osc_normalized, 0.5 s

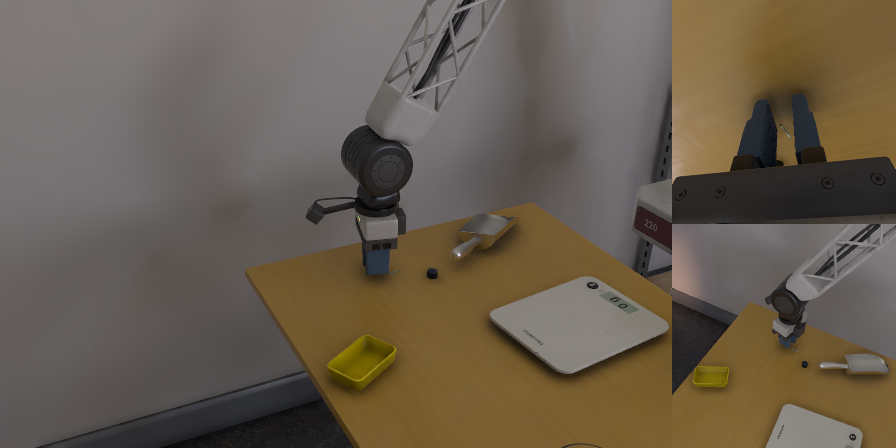R 785 -72 21, 0 0 -100, -29 -96 0, 18. Camera 1320 921 704, -37 -80 -47, -90 43 -1

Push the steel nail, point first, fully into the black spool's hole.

[-0.007, 0.001, 0.032, 0.044, 0.157, 0.054, 0.62]
